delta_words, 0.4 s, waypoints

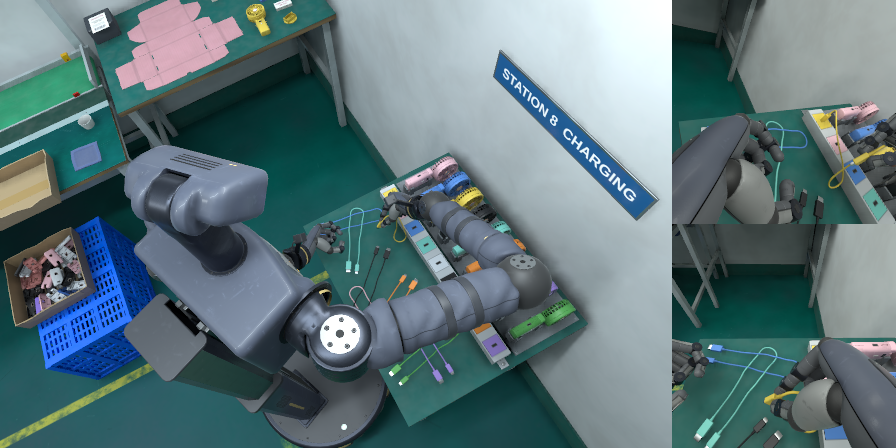R -13 1080 552, -49 84 -22, -13 18 98, 0, tips 14 39 125, 16 55 126, 7 45 63, -10 42 56, -22 42 51. L -129 1117 522, 87 49 8, 20 -20 -96, 11, tips 17 -28 106, 17 -66 108, 6 -44 74, -10 -40 66, -21 -40 59. Base. Camera 1224, -12 88 45, 99 14 0

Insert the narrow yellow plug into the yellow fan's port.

R right 99 up 21 away 38 tipaway 12 ccw 11 tipright 22t502514495i502485495m500500500r500499501l500500500 L left 5 up 1 near 1 tipaway 0 open 1t500500500i500500500m499500500r500500500l500500500 B500500500
